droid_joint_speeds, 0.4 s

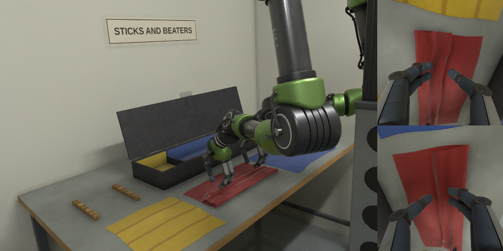R joints -31 -22 109 -29 -49 -138, 373 -100 858, 10 0 -100, -100 0 -10, 30, tips 0 -24 146, 12 23 147, -12 23 147. L joints -30 -24 110 -30 -47 -137, 367 112 857, 12 0 -99, 99 1 12, 30, tips 0 24 146, 12 -23 147, -12 -24 147. Torso joints 750. Base. Camera -289 822 1295, 72 -65 -24, -68 -73 -8

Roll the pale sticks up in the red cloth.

[0.32, 0.36, -0.34, 0.33, -0.03, -0.44, 0.76, 0.000, 0.000, 0.000, 0.000, 0.000, 0.000, 0.000, 0.000, 0.000, 0.30, 0.40, -0.36, 0.37, -0.09, -0.48, 0.76, 0.000, 0.000, 0.000, 0.000, 0.000, 0.000, 0.000, 0.000, 0.000, 0.000, 0.000, 0.000, 0.000]
